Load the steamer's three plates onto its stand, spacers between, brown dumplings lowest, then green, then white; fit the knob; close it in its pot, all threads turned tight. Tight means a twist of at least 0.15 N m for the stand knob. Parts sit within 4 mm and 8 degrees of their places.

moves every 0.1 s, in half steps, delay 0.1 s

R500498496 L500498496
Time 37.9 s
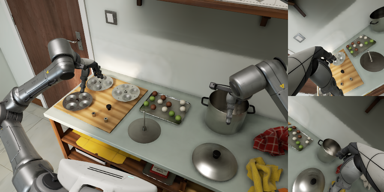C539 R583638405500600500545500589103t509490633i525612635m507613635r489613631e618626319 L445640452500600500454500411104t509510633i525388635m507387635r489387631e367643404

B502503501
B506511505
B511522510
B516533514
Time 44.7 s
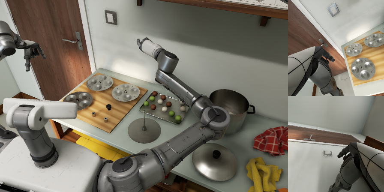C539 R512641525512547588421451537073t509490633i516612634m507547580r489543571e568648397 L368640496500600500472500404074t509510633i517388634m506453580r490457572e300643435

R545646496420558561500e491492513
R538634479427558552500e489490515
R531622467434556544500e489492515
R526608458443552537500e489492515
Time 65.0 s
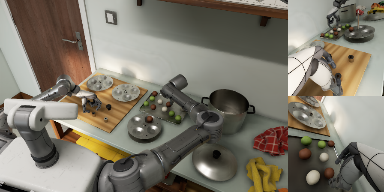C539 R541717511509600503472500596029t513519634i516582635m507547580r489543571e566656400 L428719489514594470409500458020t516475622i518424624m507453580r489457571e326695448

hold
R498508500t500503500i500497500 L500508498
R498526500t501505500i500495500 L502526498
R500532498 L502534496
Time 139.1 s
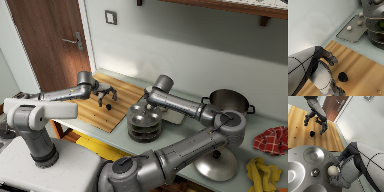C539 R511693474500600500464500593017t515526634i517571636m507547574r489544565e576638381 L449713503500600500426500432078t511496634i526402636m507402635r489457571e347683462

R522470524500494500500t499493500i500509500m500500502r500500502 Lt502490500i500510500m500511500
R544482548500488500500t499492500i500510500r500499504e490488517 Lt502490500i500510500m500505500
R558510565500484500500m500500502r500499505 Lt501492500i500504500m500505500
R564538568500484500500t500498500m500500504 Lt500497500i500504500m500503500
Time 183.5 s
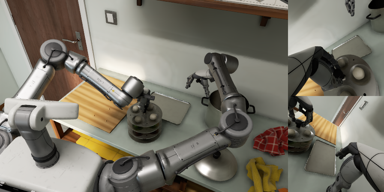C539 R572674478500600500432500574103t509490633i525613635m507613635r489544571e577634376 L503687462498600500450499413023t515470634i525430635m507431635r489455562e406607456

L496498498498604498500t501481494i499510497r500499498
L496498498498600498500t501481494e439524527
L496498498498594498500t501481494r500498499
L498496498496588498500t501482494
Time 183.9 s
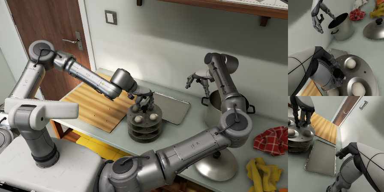C539 R573674478500600500432500574103t509490633i525613635m507613635r489544571e577634376 L503687462498600501405499470023t515469634i526429635m507431635r489454560e393611462

L498498500496582498500t501482494
L498498500498580498500t501481494e506560523
L498496498498584498500t501481494
L498496498498590500500t501481494
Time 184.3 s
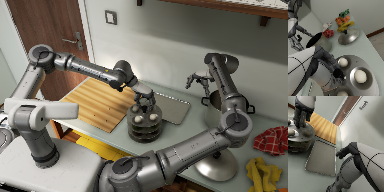C539 R572674478500600500432500574103t509490633i525613635m507613635r489544571e577633376 L503687462500600500405500530023t515470634i526430635m507431635r489453560e393622466

L496496498500596500500t501481494e566592508
L496496498500604500500t501481494
L496496498500606500500t501481494e613554474
L496498498500606500500t501481494
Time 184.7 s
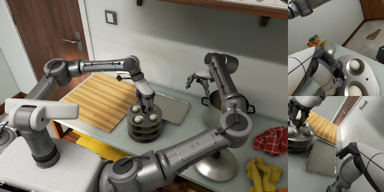C539 R573674478500600500432500574103t509490633i525613635m507613635r489544571e577634376 L503687462501600500450501586023t515470634i526430635m507431635r489453560e409638465

L496496498500596502500t501481494
L496496498502580502500t501481494e610504441
L496496498502548502500t501481495
L494496497t501481495
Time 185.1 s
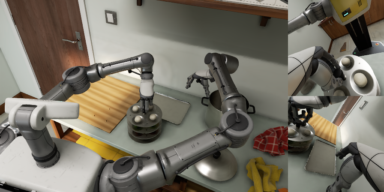C539 R573674478500600500432500574103t509490633i525613635m507613635r489544571e577633376 L504687462501600498503502600023t515470634i526430635m507431635r489453560e427640457

Lt501481494
Lt501481494
Lt500485496i499507498m500507497
Lt500495499i500502499m500502499
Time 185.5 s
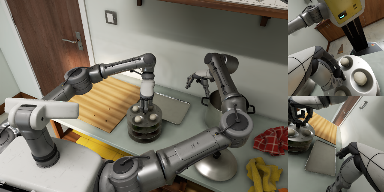C539 R573674478500600500432500574103t509490633i525613635m507613635r489544571e577633376 L503687462500600499505501600023t515470634i526430635m507431635r489453560e428640456

L496496498502496500500t500501500i500499500m500499500
L496496498502482500500
L494498497500464500500t500501500i500499500e468500521
L494498499500434500500m500499500
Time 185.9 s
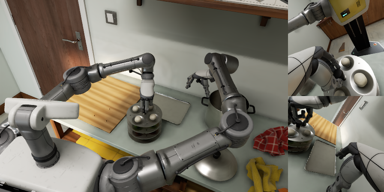C539 R573674478500600500432500574103t509490633i525613635m507613635r489544571e577633376 L503687462500600500491500600027t515472634i526428635m507429636r489453560e424640459

L496498500500406500500t500502500i500497500m500497500e401490547
L496498500500394500500t499505500i500495500m500493500r500502503
L494498497500392498500t499504500r500503507e397458529
L496498498500394498500t500502500i499497500m500497500r500503507e413432510
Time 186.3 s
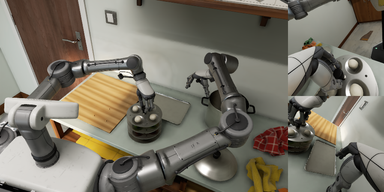C539 R572674478500600500432500574103t509490633i525613635m507613635r489544571e577633376 L503687462498600501427498568036t514476634i526424635m507423636r489455563e402634467

L498496498500398498500r500501506
L498496496500406496500r500500504e468390473
L498498496500418496500r500500503e498378454
L496498498500424498500
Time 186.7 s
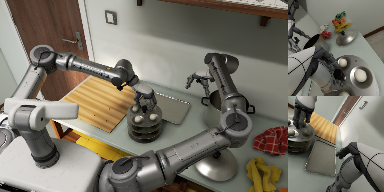C539 R573674478500600500432500574103t509490633i525613635m507613635r489544571e577634376 L503687462499600500401499513037t514476634i525423635m507423636r489456569e394617464

L494498497500428500500r500500501e519432462
L494498497500428500500
L496500500502416498500
L498500498502400498500
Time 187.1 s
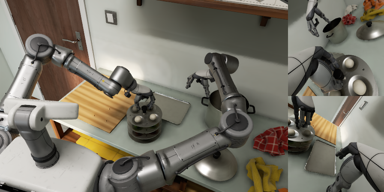C539 R572674478500600500432500574103t509490633i525613635m507613635r489544571e577633376 L503687462499600499413498452037t514476634i525423635m507423636r489456571e398601455

L500498496502394498500e571486466
L500496496502392500500
L498498498502390502500e599484443
L496498498500390502500
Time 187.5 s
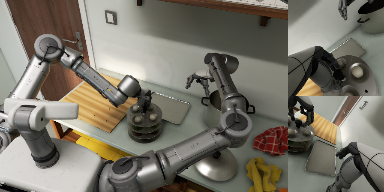C539 R573674478500600500432500574103t509490633i525613635m507613635r489544571e577634376 L503687462501600499473499404037t514476634i525423635m507423636r489456571e414597447

L496498498500392502500e602508441
L496500496500392504500
L499498494500392504500e587556470
L499498494500392502500e570596506
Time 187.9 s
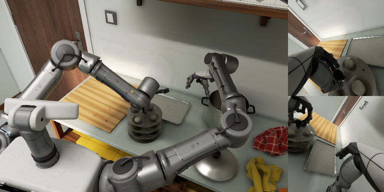C539 R573674478500600500432500574103t509490633i525613635m507613635r489544571e577634377 L503686462501600500550499413037t514476634i525423635m507423636r489456571e432601437

L496502496500402502500e557604515
L494504497498416504500e547600512
L494502495498448504500e532570505
L494500495498478502500
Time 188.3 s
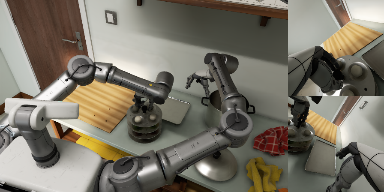C539 R573674478500600500432500574103t509490633i525613635m507613635r489544571e577633376 L503686462500600500589500454037t514476634i525423635m507423636r489456571e439616440

hold
hold
hold
hold
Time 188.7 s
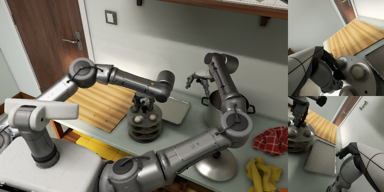C539 R572674478500600500432500574103t509490633i525613635m507613635r489544571e577633376 L503686462500600500591500458037t514476634i525423635m507423636r489456571e441619441

L498502496500502500500t500497500i500502500m500504500
L496502496t501495500i500504500m500506500e507500493
L496500496500502500500i500504500
L496498498t501496500i500504500m500506499
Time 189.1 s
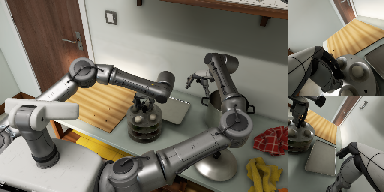C539 R572674478500600500432500574103t509490633i525613635m507613635r489544571e577634376 L503687462499600500590500457029t515472634i525426635m507428636r489456571e441619440

Lt501496500i500504500m500506499
L496498500500504500500t500501500i500504500m500501500
L498498498500516498500i500505500e498488496
L498498498500534498500t501492498i500502499m500504498e493470493
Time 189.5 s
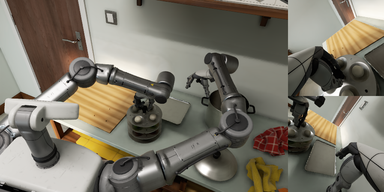C539 R572674478500600500432500574103t509490633i525613635m507613635r489544571e577634376 L503687462499600499589500454027t515472634i525429636m507430636r489456571e441618440

L498498498500564500500t501484496i499506498m500508497r500500497e474454500
L498498498500592500500t502482495i499507497m500509496
L496498500500604498500t501486496i499507498m500508497r500500497
L496498500500606498500t501485496i499508498m500509497r500500497
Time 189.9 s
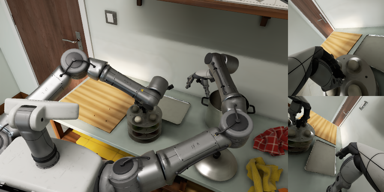C539 R572674478500600500432500574103t509490633i525613635m507613635r489544571e577633376 L503687462499600500545500411024t515470634i526429635m507430635r489456568e430608444

L496498500500606498500t501482496i499509498m499510497r500500497
L498498500498606498500t501481495r500500497
L498498500498606498500t501481494m499510496r500499497
L498498500498606498500t501481494m500510496r500499497e407526552
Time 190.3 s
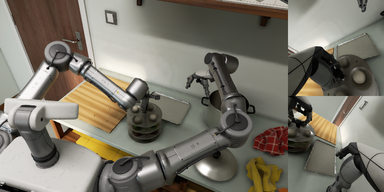C539 R572674478500600500432500574103t509490633i525613635m507613635r489544571e577634376 L503687462499600500468500405024t515470634i526429635m506430635r489456564e411608455

L498498498498606498500t501481494r500499497
L498498498498604498500t501482494e420530537
L498498498498600498500t501482495r500499498
L498498498498598498500t501482495
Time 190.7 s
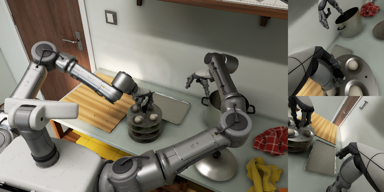C539 R572674478500600500432500574103t509490633i525613635m507613635r489544571e577634376 L503687462499600501411499455024t515469634i526429635m506430635r489455561e395613462

L498498500498590498500t501482495r500499499
L498498500498582498500t501482495e499524510
L498498500498582500500t501481494
L498496498498586500500t501481494
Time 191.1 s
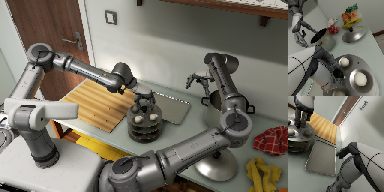C539 R573674478500600500432500574103t509490633i525613635m507613635r489544571e577634376 L503687462499600500401499517024t515470634i526430635m506431635r489454560e392619465

L496496498498592500500t501481494e540600520
L496498498500598500500t500481494
L496496498500606500500t500482495e596570486
L496496498500608502500t500482495i498509497
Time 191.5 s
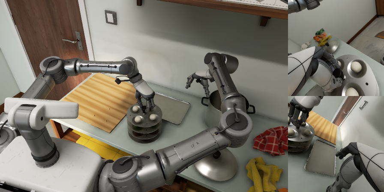C539 R573674478500600500432500574103t509490633i525613635m507613635r489544571e577633376 L503687462501600500436500577024t515469634i526429635m506430635r489454560e404636467

L496498498500604502500t500482495
L496498498500596502500t500482494e620512440
L496496496500576502500t500482494
L494496495502542502500t500482495
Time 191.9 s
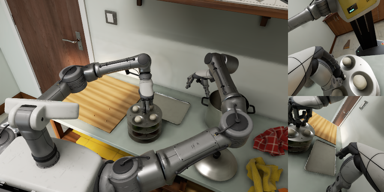C539 R573674478500600500432500574103t509490633i525613635m507613635r489544571e577633376 L503687462501600499499501600024t515470634i525429635m506430635r489454560e425640458

Lt500481495
L494496497t500482495
Lt499487497i499506499m500507498
Lt499492498i500504499m500504498
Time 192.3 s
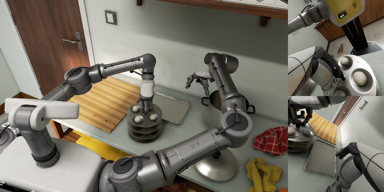C539 R572674478500600500432500574103t509490633i525613635m507613635r489544571e577633376 L503687462500600499505501600024t515470634i525429635m506431635r489454560e428640456

Lt500498500i500501500m500501500
L494498497500494502500t500500499i500500499m500500499
L494498497500480500500t500500499i500499500m500499500
L496498500500460500500t500500499
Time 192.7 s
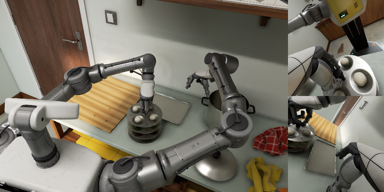C539 R573674478500600500432500574103t509490633i525613635m507613635r489544571e577633376 L503687462500600500498500600027t515472634i526429635m506429635r489454560e426640458

L496496500502428500500i500498500m500499500e428496540
L496498500500402500500t499503501i500496500m500496500e397486547
L494498499500392498500t499504501i500494500m500493500r500502504
L494498499500390498500i500496500r500503507e397450525
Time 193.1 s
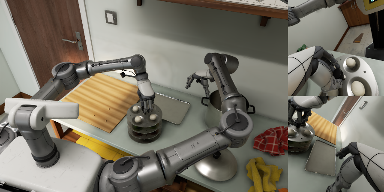C539 R572674478500600500432500574103t509490633i525613635m507613635r489544571e577633376 L503687462498600500447499585032t515474634i526425635m506427636r489454560e412638464

L496496498500392498500i500499500m500497500r500503507
L498496496500396496500r500501506e445388483
L498496496500408496500m500501500r500500504
L496496498500420496500r500499503
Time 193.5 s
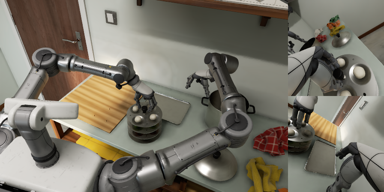C539 R573674478500600500432500574103t509490633i525613635m507613635r489544571e577633376 L503687462498600500401498517037t514476634i526423635m506422636r489457569e394614463

L496498498500426498500r500500502
L496498498500430498500r500500501e517450469
L496500496500426498500
L496500498500410498500
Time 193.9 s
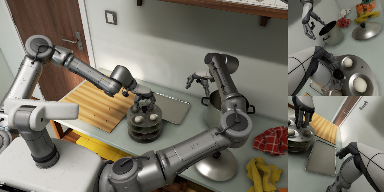C539 R573674478500600500432500574103t509490633i525613635m507613635r489544571e577634376 L503687462499600499407499463037t514476634i526423635m506423636r489457571e396602456

L498498498502396498500
L500498496502392500500e580482463
L500498496502392500500
L498498498502392502500e602484441
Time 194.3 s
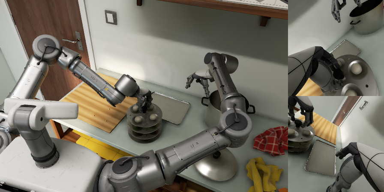C539 R573674478500600500432500574103t509490633i525613635m507613635r489544571e577633376 L503687462501600499459500409037t514476634i526423635m506423636r489457571e410599450

L496498498500392502500
L496498498500392502500
L496498496500390502500
L498500496500390504500e587560470
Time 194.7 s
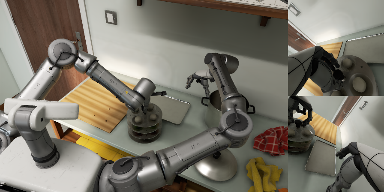C539 R572674478500600500432500574103t509490633i525613635m507613635r489544571e577634376 L503687462501600500537499407037t514476634i526423635m506423636r489457571e429600439

L499498494500394504500e570592498
L497502494498406502500e553600513
L494502495498424502500e539588510
L494502495498458502500
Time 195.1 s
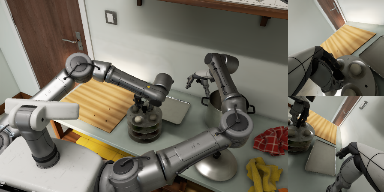C539 R573674478500600500432500574103t509490633i525613635m507613635r489544571e577634376 L503687462501600500588500452037t514476634i526423635m506423636r489457571e439617440

hold
hold
L496498496500500500500
hold
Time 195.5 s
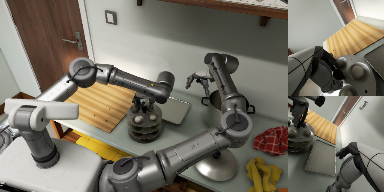C539 R572674478500600500432500574103t509490633i525613635m507613635r489544571e577634376 L503687462500600500590500457037t514476634i526423635m506423636r489457571e440619440

hold
Lt501496500i500502500m500503500
L498500498500502500500t501494500i500504500m500506500
Lt501494500i500504500e509502493
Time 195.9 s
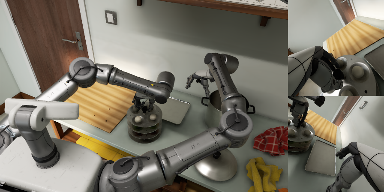C539 R572674478500600500432500574103t509490633i525613635m507613635r489544571e577634376 L503687462500600500590500456032t515473634i526425635m506426636r489457571e441619440

Lt501495500i500504500m501506500
Lt500500499i500504500m501506499
L496498500500502500500i500504500m500501499
L496498500500516500500t501494499i500501500m500503499e500490496
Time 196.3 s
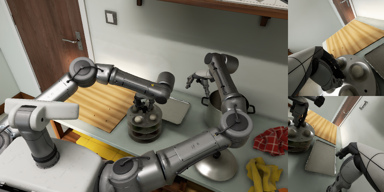C539 R572674478500600500432500574103t509490633i525613635m507613635r489544571e577634376 L503687462500600500590500456027t515473634i526429635m507430636r489457571e441618440

L498498498500534500500t502485497i499503499m499506498r500500498e488476497
L498496498500566500500t502478495i499506498m500509497r500500497e474454500
L496496500500592500500t502479494i499508497m499511496r500500497
L494496499500604498500t502480494i499509497r500500497
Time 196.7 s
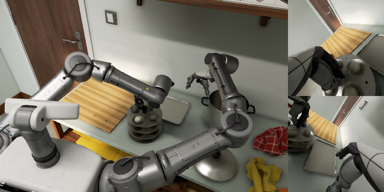C539 R573674478500600500432500574103t509490633i525613635m507613635r489544571e577634376 L504687462499600500569501427024t515469634i526429635m507429636r489457569e438612439

L496498502498606498500t502480494r500500497
L496496502498606498500t502480494r500500497
L496496500498606498500t502479494r500500497
L496496500500606498500t502479494r500499497
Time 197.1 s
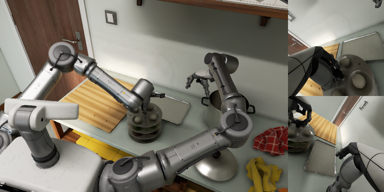C539 R572674478500600500432500574103t509490633i525613635m507613635r489544571e577634376 L503687462499600500487499401024t515470634i526430635m506430636r489457565e416606452

L496496500498606498500t502479494r500499497e407522552
L496496500498606498500t502479494
L496496500498606496500t501480494r500499498e420530537
L496496502498602496500t501480494
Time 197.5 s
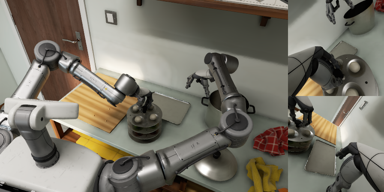C539 R572674478500600500432500574103t509490633i525613635m507613635r489544571e577633376 L503688461498600500427499432023t515469634i526429635m506430636r489456562e402610459

L498496502498596498500t501480494r500499499
L498496502498586498500t501480494r500498499
L498496502498580498500t501480494e497524512
L498496502498580498500t501480494
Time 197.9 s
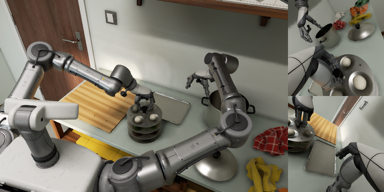C539 R573674478500600500432500574103t509490633i525613635m507613635r489544571e577634376 L503688462499600501400499500024t515469634i526429635m506430636r489453560e392614463

L498496500498584500500t501480494
L498496500498588500500t501480494
L498496500496596500500t501480494e566590506
L498496498496604500500t500480494
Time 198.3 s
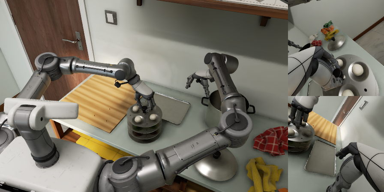C539 R572674478500600500432500574103t509490633i525613635m507613635r489544571e577634376 L503688462500600501421499561023t515469634i526429635m506429636r489453560e398632467

L500496498498608500500t500481494m501512495
L498496498498606502500t500480494e627532453
L498496496500596502500t500481494
L496496496500578502500t500481494
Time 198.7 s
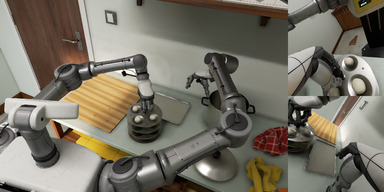C539 R573674478500600500432500574103t509490633i525613635m507613635r489544571e577634376 L503688462501600500477500597024t515469634i526429635m507429636r489453560e415639463

L494496495500544502500t500480494
L494496495500516502500t500480494
Lt500480494m499511496
Lt500480494
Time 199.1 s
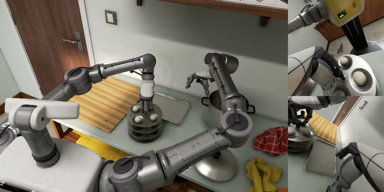C539 R572674478500600500432500574103t509490633i525613635m507613635r489544571e577633376 L503688462501600500505500600024t515469634i526430635m507430636r489453560e428640456

Lt500486496i499506499m500508497
L496496496500498502500t500496499i500502500m500502499
L496496496500494502500t500501500i500499500m501500500
L496496496500480500500m500499500
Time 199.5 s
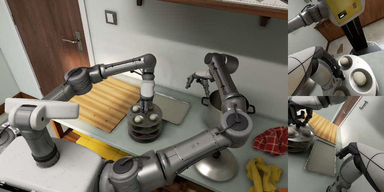C539 R573674478500600500432500574103t509490633i525613635m507613635r489544571e577633376 L503687462499600500504500600025t515471634i526429635m507429636r489453560e428640456

L494496497500462500500i500499500m500499500e464500523
L494498499500432500500t500499500i500498500m500498500
L496498500500406500500t500502500i500496500m500496500e400486545
L494498499500394498500t499505499i500494500m500494499r500502504
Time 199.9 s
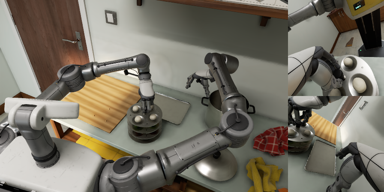C539 R573674478500600500432500574103t509490633i525613635m507613635r489544571e577633376 L503687462498600500458499591030t515473635i526427635m507427636r489453560e413639464

L494496497500394498500i500496500r500501505e397456527
L496498496500394498500t500502500m500498500r500501506
L498498498500396498500r500501506e439406491
L498498498500408496500r500501505
